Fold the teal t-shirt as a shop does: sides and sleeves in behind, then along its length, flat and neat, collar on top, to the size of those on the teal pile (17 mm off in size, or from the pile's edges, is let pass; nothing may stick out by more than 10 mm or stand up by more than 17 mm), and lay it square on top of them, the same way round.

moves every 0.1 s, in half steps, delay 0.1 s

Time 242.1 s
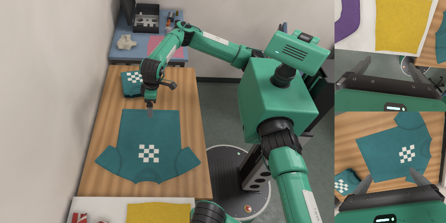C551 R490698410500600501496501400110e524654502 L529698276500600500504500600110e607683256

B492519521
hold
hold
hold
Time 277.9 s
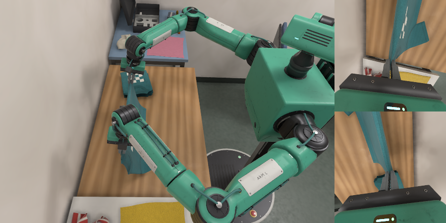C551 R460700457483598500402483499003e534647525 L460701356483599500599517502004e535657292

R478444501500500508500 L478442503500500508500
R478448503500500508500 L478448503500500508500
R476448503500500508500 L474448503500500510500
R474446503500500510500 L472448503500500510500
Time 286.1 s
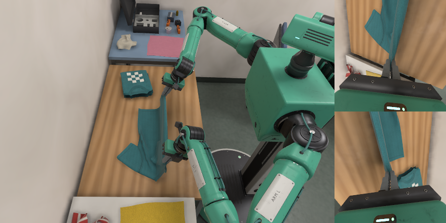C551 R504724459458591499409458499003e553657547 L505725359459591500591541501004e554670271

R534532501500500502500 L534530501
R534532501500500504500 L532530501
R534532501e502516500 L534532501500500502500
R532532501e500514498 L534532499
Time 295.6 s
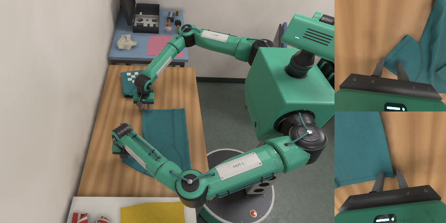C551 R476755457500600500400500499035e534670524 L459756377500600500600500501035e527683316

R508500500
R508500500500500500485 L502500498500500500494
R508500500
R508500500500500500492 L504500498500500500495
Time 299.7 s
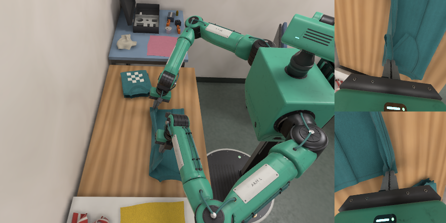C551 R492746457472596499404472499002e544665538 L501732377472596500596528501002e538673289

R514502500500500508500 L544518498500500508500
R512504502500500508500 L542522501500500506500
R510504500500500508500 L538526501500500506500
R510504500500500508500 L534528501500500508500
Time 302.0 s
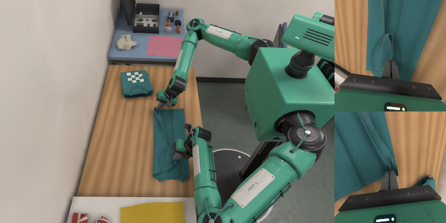C551 R497750457456590499410456499002e547670541 L516750377456590500590544501002e543686287

R514500500500500508500 L504502500500500508500
R512500500500500508500 L504502498500500508500
R508500500
hold
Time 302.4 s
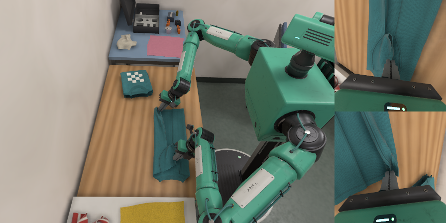C551 R499751457451587499413451499002e549672542 L517750377452588500588548501002e544688287

L502498500
hold
R502498500500500502512 L502498500500500502512
hold
R504496500500500500516 L504498500500500500516
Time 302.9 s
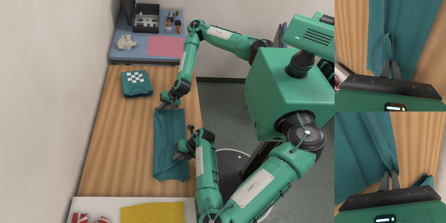C551 R499751457450586499414450499014e549672542 L517750377450587500587550501014e544688286

R506494500500500496500 L506496500500500496500
R508494500500500492500e494486496 L508494500500500492500
R512496500500500488500 L512494500500500488500e494486500
R516496497502500486500 L516496499500500486500
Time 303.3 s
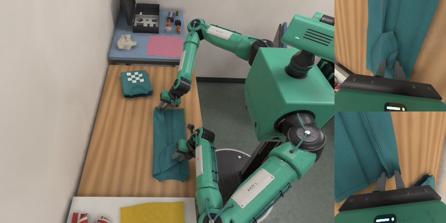C551 R500750457453588499412453499024e549671542 L518750377453588500588547501024e544687286

R520498499501500482500 L520500499499500482500
R524498499499500478500 L524502499499500478503
R528498501499500476500 L526500499499500476500
R530498501501500476500 L530500499501500476500
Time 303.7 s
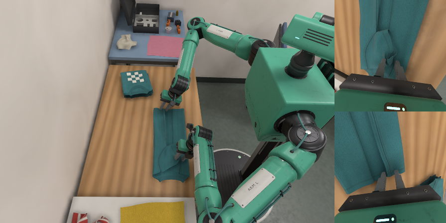C551 R504750457464593499407464499024e548669542 L521750377464593499593536501026e543685286

R530498499501500480500 L532498499501500480500
R532496497499500484500 L532496499499500484500
R532490499500500486500 L532492501500500486500
R530482501500500486500 L530484501500500486500
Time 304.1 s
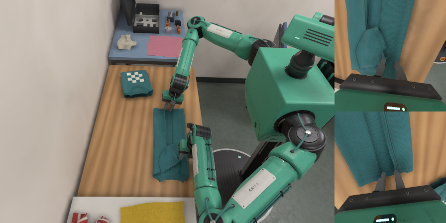C551 R511750457479598500402479499024e548667542 L528750377479598500598521501027e543685286

R524468501500500486500 L524470499500500486500
R518456501502500486500 L518456497500500486500
R510440504502500486500e500464504 L512442498500500486500
R504432506499500484500 L504434498500500486500
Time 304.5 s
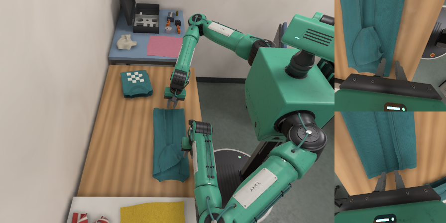C551 R515743457489599500401489499024e548664543 L533743377489599500599511501027e543682286

R498436514499500484500 L498438500500500486500
R497448520500500486500 L496450500500500486500
R496470514500500492500 L498470500500500490500
R500488504
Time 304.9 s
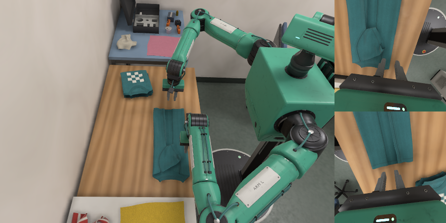C551 R514731461499600499400499499024e550658545 L532731377499600500600501501027e541676286

hold
hold
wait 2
R502500500 L502500500
hold
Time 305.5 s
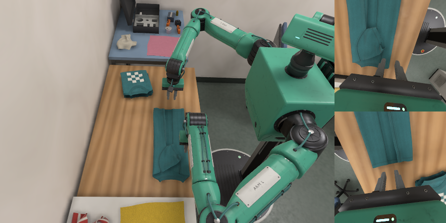C551 R514731461500600500400500499024e550657545 L532731377500600500600500501027e541675286

L502500500
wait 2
L496502500500500500497
L488504502500500500494
L482508505e494496504
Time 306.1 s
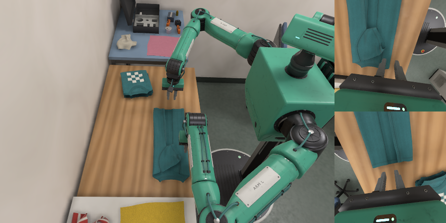C551 R514731461500600500400500499024e550657545 L532731377500600500600500501024e541675286

L478510507500500500497
L474512507
L474514509500500502496
L476516507
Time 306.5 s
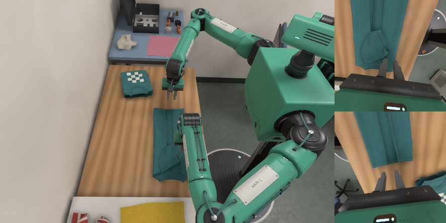C551 R514731461500600500400500499024e550657545 L527733379501600500600499501018e539675288

L478518507500500500497
L480518505
L480520505
L484520505
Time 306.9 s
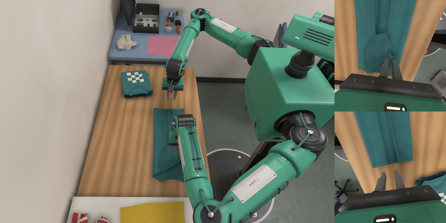C551 R514731461500600500400500499024e550657545 L522737380501600499600499501011e538677290

L486520504502500502496
L488520504
L488522502
L490526502
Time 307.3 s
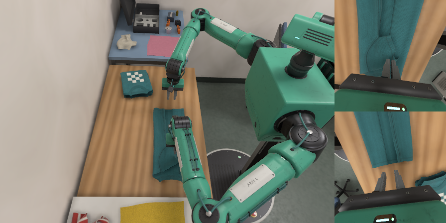C551 R514731461500600500400500499024e550657545 L518742381500600500600500501004e538680291

L492528502
L494528502
L498528502
L506524500
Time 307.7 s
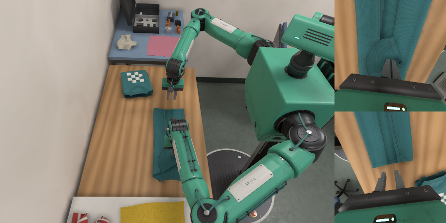C551 R514731461500600500400500499024e550657545 L516749382500600500600500501004e538682293

L516520497
L526514495
L530510495
L530504497
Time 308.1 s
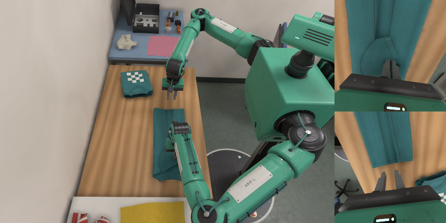C551 R514731461500600500400500499024e550657545 L519753381500600500600500501004e539685292

L530502497
L530500495
L530500495
L526500497e502496496
